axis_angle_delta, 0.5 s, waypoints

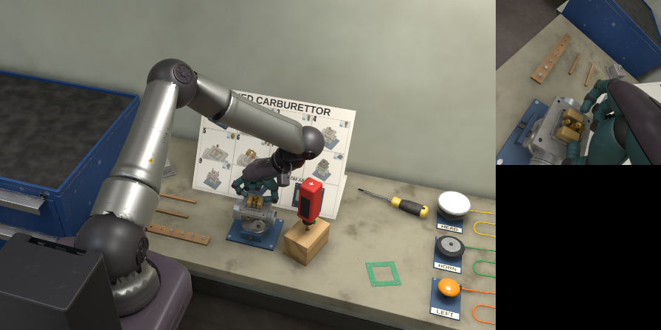R 523 -112 112, 1 2 -100, 1 100 2, 26, tips 17 19 106, 18 75 107, 6 44 66, -10 41 59, -22 41 53. Base. Camera -445 -399 1097, 72 23 -65, 30 -95 0

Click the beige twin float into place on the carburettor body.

position: 0.0 0.0 1.3; rotation: 0.69 0.58 -0.44 0.1; gripper: 2.8; thumb: -0.1 -0.1 0.1; index: -0.2 0.1 0.1; middle: 0.0 -0.1 0.8; ring: 0.0 0.0 0.5; little: 0.0 -0.1 0.6
base: 0.0 0.0 0.0
